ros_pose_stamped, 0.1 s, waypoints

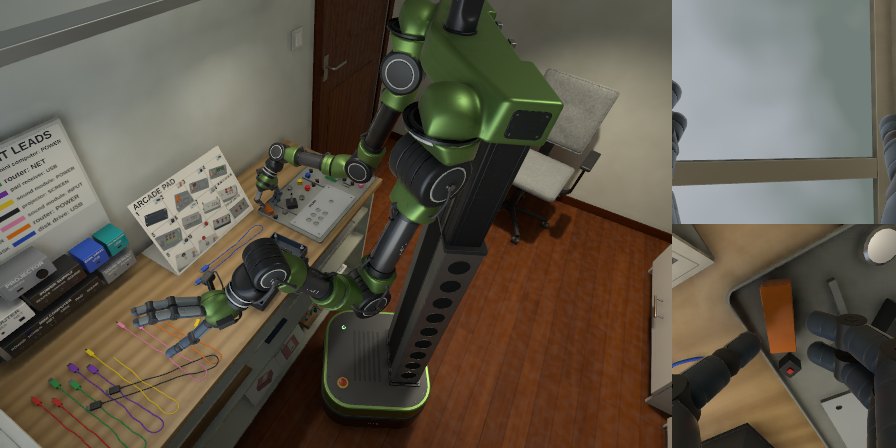R 514 -358 55, -1 0 -100, -78 -63 1, 30, tips 0 -24 145, 12 23 147, -12 23 147. L 565 487 505, 87 48 -13, -11 -6 -99, 126, tips 0 75 145, 12 -74 147, -12 -74 147. Base. Camera 275 834 1184, -3 -70 -72, -100 -3 7
right_pose: {position: {x: 0.5140, y: -0.3581, z: 0.0545}, orientation: {x: 0.903, y: -0.430, z: -0.003, w: 0.004}}
right_gripper: {position: 0.0301}
right_thumb: {thumb_x: 0.0000, thumb_y: -0.0243, thumb_z: 0.1454}
right_index: {index_x: 0.0115, index_y: 0.0229, index_z: 0.1468}
right_middle: {middle_x: -0.0115, middle_y: 0.0229, middle_z: 0.1468}
left_pose: {position: {x: 0.5647, y: 0.4869, z: 0.5050}, orientation: {x: -0.645, y: 0.383, z: -0.337, w: 0.569}}
left_gripper: {position: 0.1261}
left_thumb: {thumb_x: 0.0000, thumb_y: 0.0752, thumb_z: 0.1454}
left_index: {index_x: 0.0115, index_y: -0.0741, index_z: 0.1465}
left_middle: {middle_x: -0.0115, middle_y: -0.0741, middle_z: 0.1465}
base: {forward: 0.0000, left: 0.0000, turn_left: 0.000}

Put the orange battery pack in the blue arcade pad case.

right_pose: {position: {x: 0.5180, y: -0.3601, z: 0.0289}, orientation: {x: 0.905, y: -0.426, z: 0.000, w: 0.005}}
right_thumb: {thumb_x: 0.0000, thumb_y: -0.0237, thumb_z: 0.1461}
right_index: {index_x: 0.0115, index_y: 0.0232, index_z: 0.1469}
right_middle: {middle_x: -0.0115, middle_y: 0.0232, middle_z: 0.1469}
left_pose: {position: {x: 0.5649, y: 0.4867, z: 0.5049}, orientation: {x: -0.645, y: 0.383, z: -0.337, w: 0.569}}
base: {forward: -0.0002, left: 0.0005, turn_left: 0.001}
